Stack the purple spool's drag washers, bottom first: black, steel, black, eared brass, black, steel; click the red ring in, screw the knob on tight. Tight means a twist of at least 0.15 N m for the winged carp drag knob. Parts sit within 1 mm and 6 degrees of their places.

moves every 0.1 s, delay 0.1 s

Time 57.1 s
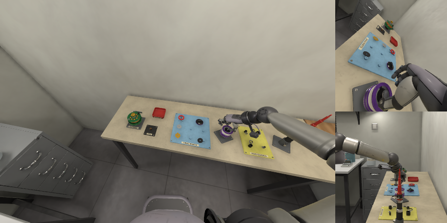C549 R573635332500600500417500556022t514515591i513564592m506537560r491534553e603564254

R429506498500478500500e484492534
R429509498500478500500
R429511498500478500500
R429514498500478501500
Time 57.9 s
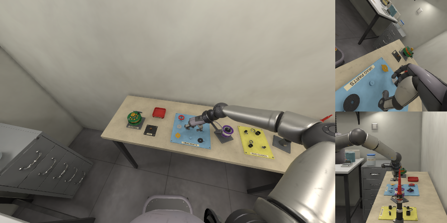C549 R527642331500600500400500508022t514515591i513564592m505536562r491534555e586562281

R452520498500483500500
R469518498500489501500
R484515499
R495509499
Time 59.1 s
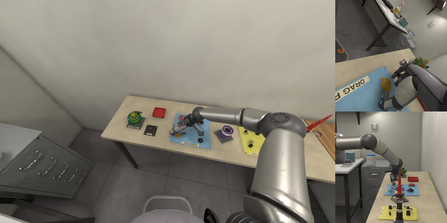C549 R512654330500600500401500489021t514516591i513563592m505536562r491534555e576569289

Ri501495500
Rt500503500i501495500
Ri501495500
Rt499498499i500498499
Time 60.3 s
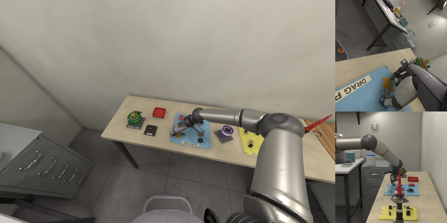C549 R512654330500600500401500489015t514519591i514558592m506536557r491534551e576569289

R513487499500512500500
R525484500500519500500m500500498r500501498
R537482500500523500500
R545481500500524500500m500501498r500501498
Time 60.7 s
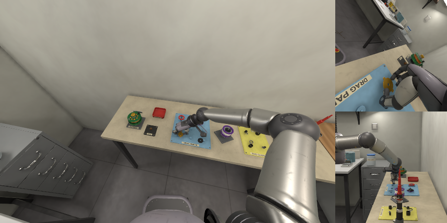C549 R519650330500600500400500506015t514519591i514558592m506536555r491535549e582565284

R548481500500524500500
R549482500500524499500e528486464
R550483500500524499500r500501499
R551484500500524499500
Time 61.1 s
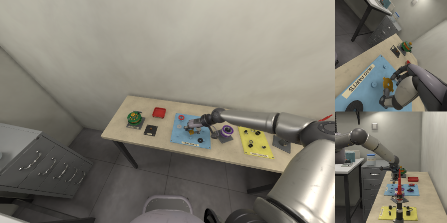C549 R536644331500600500406500534015t514519591i514558592m506537553r491535548e592560273

R551485500500525500500
R550486501500524500500
R550486501500524500500
R551487501500524500500
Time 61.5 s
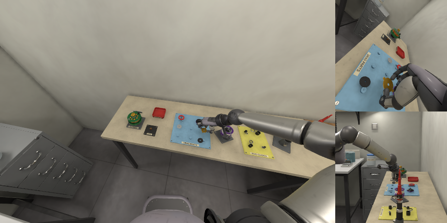C549 R553639332500600500419500558015t514519591i514558592m506537553r491536547e598557262

R551487500500525500500
R552488500500525500500
R552489501500524499500
R549491501499523499500
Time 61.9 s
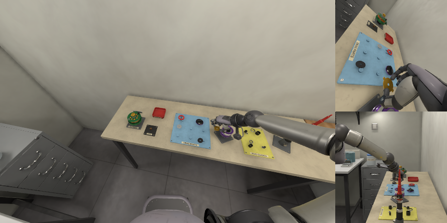C549 R570635332499600501439499579015t514519591i514558592m506537553r491536547e601554253

R542495501499521499500
R530500500500516499500
R517505500
R507507500500504500500
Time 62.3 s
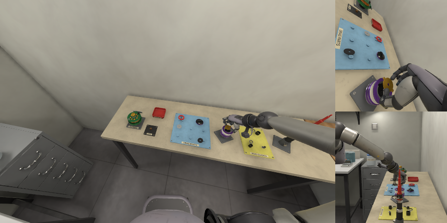C549 R582635333500600500456500590015t514519591i514558592m506537553r491536547e601552250

hold
R499503500
hold
hold
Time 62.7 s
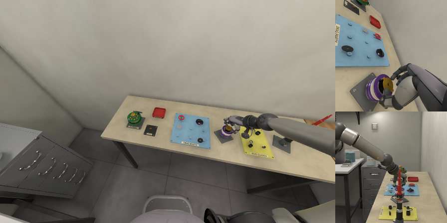C549 R583636333500600500457500590015t514519591i514558592m506537553r491536547e601552251

hold
R499499500500498499500
R500500499500496499500
R500502499
R500505499
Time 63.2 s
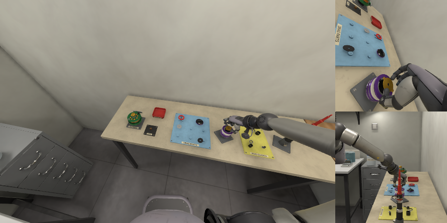C549 R583637332500600500454500589015t514519591i514558592m506537553r491536547e602553250

R499506500
R499506500
hold
R499502500
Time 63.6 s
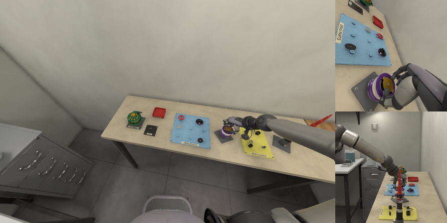C549 R583639333500600500453500588015t514519591i514558592m506537553r491536547e602555251

hold
hold
hold
Rt501505498i501494498
R499498499t500502499i500498499
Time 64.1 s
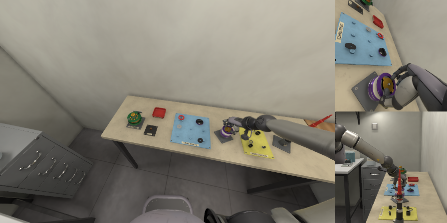C549 R583639333500600500453500588015t514519591i514558592m506537553r491536547e602555251

R499496499t500499500i500501500
R499495500t500497500i500502500
R499492500t499496500i499504500
R497490500t499496500i499506500m500499503r500499502
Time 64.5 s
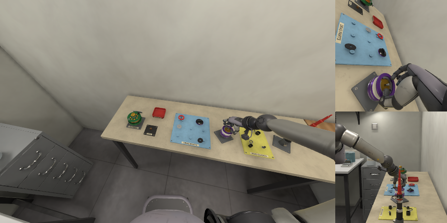C549 R583638333500600500453500588019t514517591i514560592m506537553r491536547e602554251

R487490497501502497500m500500505r500498505
R475494494501503494500m500500506r500498506
R460500491501505491500m500500505r500499505
R449506488501506490500m500500504r500500504
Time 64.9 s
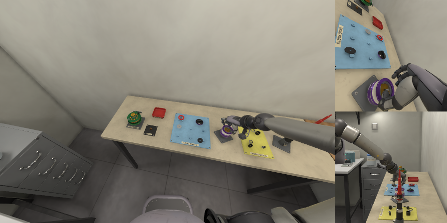C549 R576636331506600501456502590023t513515591i513564592m506537559r491534553e595544255

R444513487501506490500m500500503
R443517486501506490500i500499500
R444521487501505489500
R446523487501505489500m500500501
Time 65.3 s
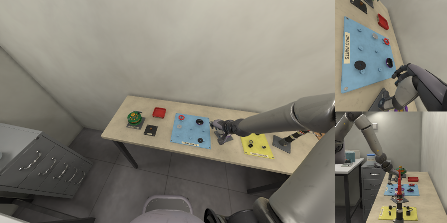C549 R559641327517599501463505593023t513514591i513564592m506537562r491534555e563528275

R454524488501505490500
R463524490501504492500
R478521494501503494500
R489517496
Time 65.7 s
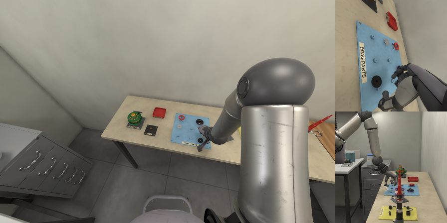C549 R547648323527596501469508595023t513514591i513563592m506537562r491534555e536532285

R496510499
hold
hold
hold
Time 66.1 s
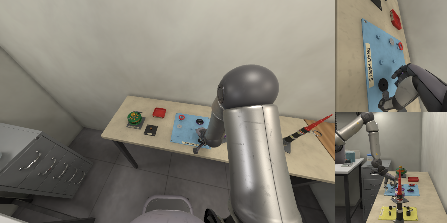C549 R546651323528596501469508595023t513514591i513563592m506537562r491534555e533535287

R500505499
R500510499500500501500
R500512499
R500510500t501504500i501495500
Rt501505500
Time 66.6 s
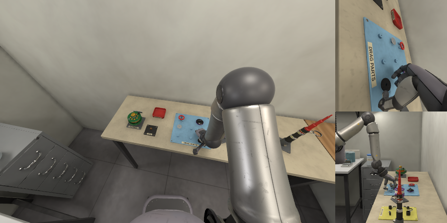C549 R546654323527596501469507595023t513514591i513563592m506537562r491534555e534538289

R500503499i501495500
Ri500495500
Rt500502500i500495500
Rt499499499i500498499
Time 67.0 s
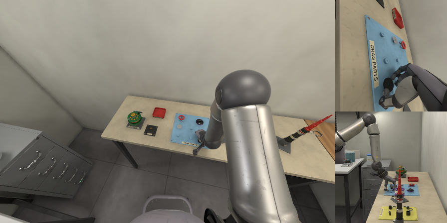C549 R546655323527596502469507595016t514519591i514558592m506537562r491534555e534538290

Rt500502499i501497498m500500498r500500498
Rm500500497
Rt501505499i501495499r500500498
R499500500t500505498m500500497r500500498
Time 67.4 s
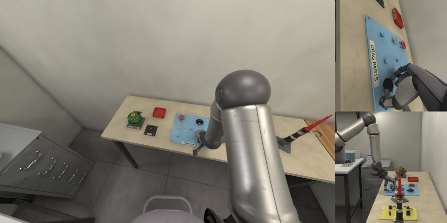C549 R546655323527596501469507595016t514519591i515557591m506537560r491534554e534538290

Rt500506498i500493498m500500497r500500498
R499499500i501492497r500500498
R499495500
R503488501499497502500m500500497r500500498
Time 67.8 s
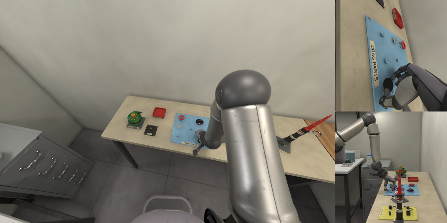C549 R546655323527596501469507595015t514519591i514557592m506537557r491534551e534538289

R509478502499491505500
R520469504499486508500
R533462507499482510500t500507497m500500498r500501498
R540464508499483509500
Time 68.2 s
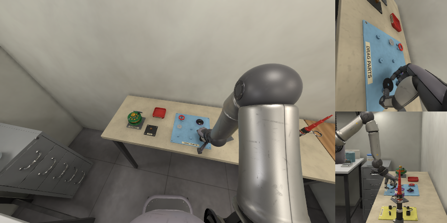C549 R551646324520598503457506590015t514519591i514557592m506537554r491535549e554531282

R541471508499485508500
R538478508499487506500m500501499r500501498
R538482509499488505500e595560431
R544483511498487506500e579579435
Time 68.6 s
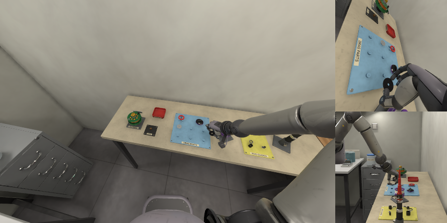C549 R562639327512599504444503582016t514519591i514557592m506538553r491536547e590539260

R550485511496485508500e556582452
R550490510496484509500
R543496507496486508500
R527503504498491505500
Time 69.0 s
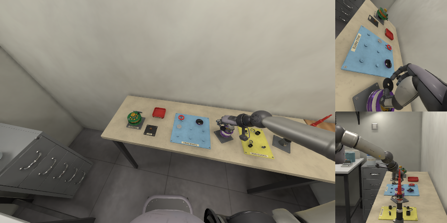C549 R577634332503600501431501572016t514519591i514557592m506538553r491536547e604562249

R512507502
R503507500
hold
hold
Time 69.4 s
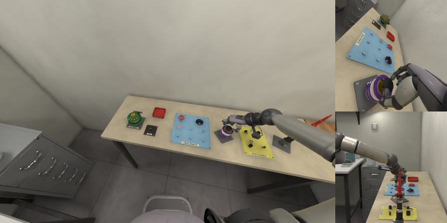C549 R583636332500600500427500568016t514519591i514557592m506538553r491536547e605565250

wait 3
R499500500
hold
R500502500
R499504500
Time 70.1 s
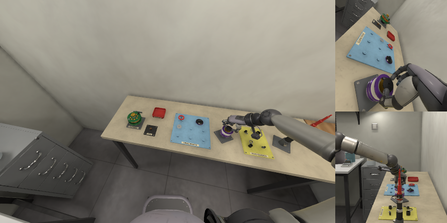C549 R583637333500600500427500568016t514519591i514557592m506538553r491536547e605565250

R499506500
R499506500
R499504500
hold
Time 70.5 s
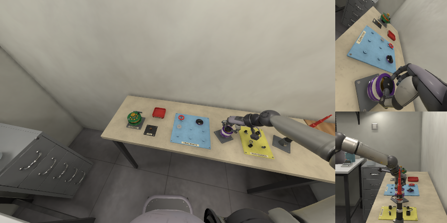C549 R583639333500600500427500568016t514519591i514557592m506538553r491536547e605565251

hold
hold
Rt500505498i501494498
R499498499t500502499i500498499
R499497499t500499500i500501500
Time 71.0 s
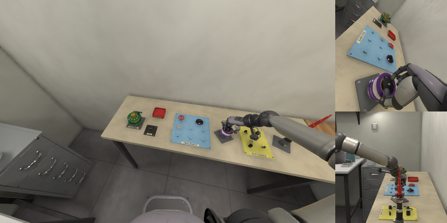C549 R583639333500600500427500568016t514519591i514557592m506538553r491536547e605565251

R499495499t500497500i500502500
R499492500t500496500i500504500
R497489500t499496500i499506500m500499503r500499502
R487486503i499505499m500499506r500499504
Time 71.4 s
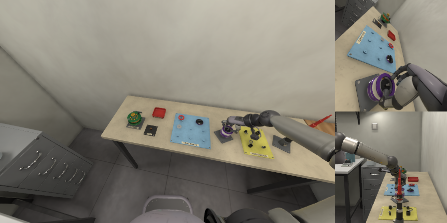C549 R583638333500600500427500568020t514516591i514560592m506538553r491536547e605564251

R474486505m500498506r500499504
R457489509m500499506r500499505
R443496512m500500504r500499505
R435503514t500501499
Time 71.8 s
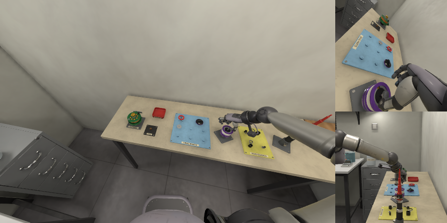C549 R574634335500600500427500568023t513514591i513564591m506536560r492534552e602559255

R432509514500499500500m500501502
R432513514i500499500r500500501
R433515514
R434517514
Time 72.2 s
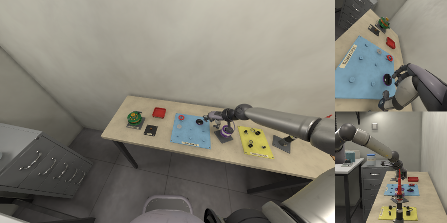C549 R552637339501600500426500568022t513515590i513564591m506537562r492534555e592552269

R434519514
R434520513
R436520513
R443519512
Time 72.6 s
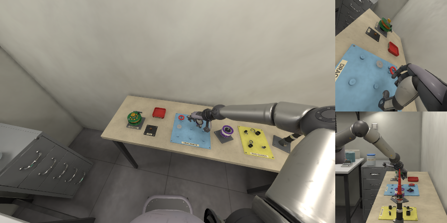C549 R530643343500600500426500567022t513515590i513563591m506537562r492534555e577551284

R453517509
R469515506
R484512502
R495508500
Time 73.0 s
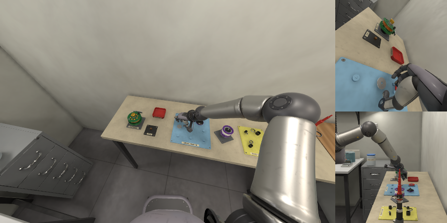C549 R516649346500600500426500567022t513515590i513563591m506537562r492534555e566553291

R499504499
hold
hold
hold
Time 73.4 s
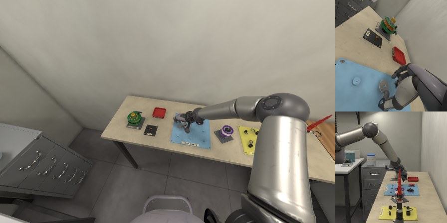C549 R515651346500600500426500567022t513515590i513563591m506537562r492534555e566554291

R500504499
R500509499
R500511499
R499509500t501503500i501496500
R499506500t501504500i501495500
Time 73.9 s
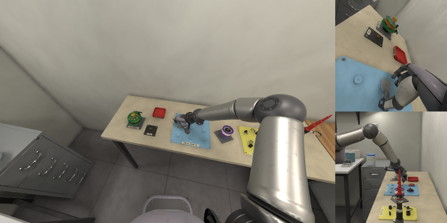C549 R516654346500600500426500567021t513516590i514563591m506537562r492534555e566556292

hold
R499501499t500503500i500495500
Rt500502500i500495500
Rt500502500i500495500
